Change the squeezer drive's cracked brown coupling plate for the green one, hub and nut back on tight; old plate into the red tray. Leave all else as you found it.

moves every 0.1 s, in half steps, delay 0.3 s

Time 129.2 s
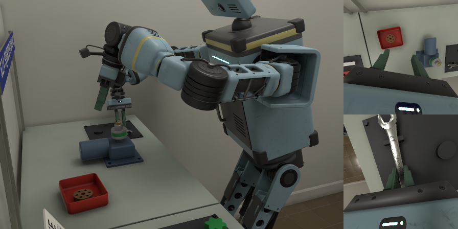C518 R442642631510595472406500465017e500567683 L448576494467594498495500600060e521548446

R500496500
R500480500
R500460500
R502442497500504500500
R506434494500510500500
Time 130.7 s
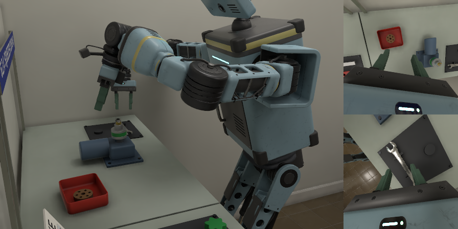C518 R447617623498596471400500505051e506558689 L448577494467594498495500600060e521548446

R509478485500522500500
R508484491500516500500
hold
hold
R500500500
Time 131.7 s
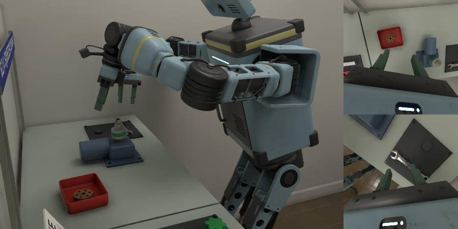C518 R450609618490596473405500533051e507556690 L448576494467594498495500600060e521548446

hold
hold
hold
hold
hold
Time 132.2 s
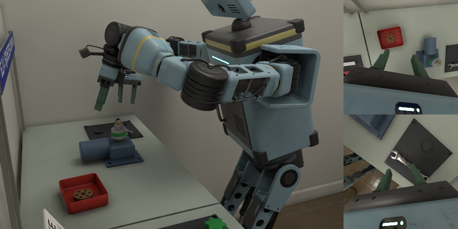C518 R450609618490596473405500532051e507556690 L448576494467594498495500600060e521548446

done
